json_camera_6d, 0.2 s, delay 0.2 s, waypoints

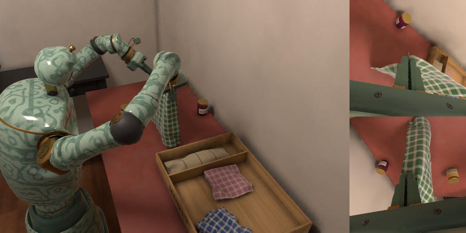R -8 -82 1150, 8 46 88, -92 38 -11, 2. L -103 -195 1302, 70 52 48, 52 7 -85, 2. Base. Camera 906, -1 -80 -60
{"right": {"position": [-0.008, -0.082, 1.150], "rotation": [0.391, 0.800, -0.454, -0.917, 0.384, -0.112], "gripper": 0.002}, "left": {"position": [-0.103, -0.195, 1.302], "rotation": [0.479, -0.849, 0.222, 0.525, 0.073, -0.848], "gripper": 0.002}, "base": [0.000, 0.000, 0.000]}

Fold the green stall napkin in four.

{"right": {"position": [-0.013, -0.116, 1.137], "rotation": [0.416, 0.705, -0.575, -0.888, 0.450, -0.090], "gripper": 0.001}, "left": {"position": [-0.098, -0.159, 1.329], "rotation": [0.292, -0.817, 0.497, 0.576, -0.265, -0.773], "gripper": 0.001}, "base": [0.000, 0.000, 0.000]}
